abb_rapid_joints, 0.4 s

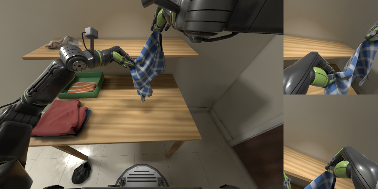R joints 133 37 -99 117 -132 66 -79, 519 -47 525, 66 29 -69, 74 -6 67, 0, tips 12 46 124, 21 47 125, 3 56 126, -12 47 122, -28 49 109. L joints 66 43 -44 115 63 -55 78, 520 46 392, 12 -82 -55, -98 0 -21, 0, tips 14 -36 125, 20 -50 125, 5 -53 124, -12 -47 121, -28 -49 109. Torso joints 394. Base. Head 0 46. Camera 103 0 605, 70 0 -72, 0 -100 0
T_ROB_R: MoveAbsJ [133.4,37.1,-99.3,117.2,-132.2,66.4,-79.2], vmax, fine, tool0;
T_ROB_R: g_MoveTo 0.0;
T_ROB_R: Set_thumb [11.8,46.4,123.9];
T_ROB_R: Set_index [21.5,47.0,124.6];
T_ROB_R: Set_middle [2.8,55.8,125.7];
T_ROB_R: Set_ring [-12.3,47.2,121.7];
T_ROB_R: Set_little [-27.9,48.5,109.4];
T_ROB_L: MoveAbsJ [66.1,43.0,-43.9,114.9,62.6,-54.8,77.6], vmax, fine, tool0;
T_ROB_L: g_MoveTo 0.0;
T_ROB_L: Set_thumb [13.5,-36.4,125.0];
T_ROB_L: Set_index [19.6,-49.7,125.3];
T_ROB_L: Set_middle [4.8,-53.0,123.8];
T_ROB_L: Set_ring [-12.3,-47.3,121.4];
T_ROB_L: Set_little [-28.1,-48.8,109.1];
Set_torso [394.5];
Set_base [0.0,0.0,0.0];
Set_head [-0.1,45.8];

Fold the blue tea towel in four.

T_ROB_R: MoveAbsJ [133.3,37.0,-99.3,117.4,-132.3,66.5,-79.0], vmax, fine, tool0;
T_ROB_R: Set_thumb [18.9,74.3,110.1];
T_ROB_R: Set_index [18.6,31.2,117.3];
T_ROB_R: Set_middle [4.2,45.9,121.1];
T_ROB_R: Set_ring [-12.4,47.7,121.7];
T_ROB_R: Set_little [-27.8,48.5,109.4];
T_ROB_L: Set_thumb [18.6,-67.7,111.5];
T_ROB_L: Set_index [19.4,-32.8,118.2];
T_ROB_L: Set_middle [4.8,-48.7,121.9];
T_ROB_L: Set_ring [-12.3,-47.7,121.1];
T_ROB_L: Set_little [-27.9,-49.6,109.0];
Set_base [0.2,0.2,0.0];
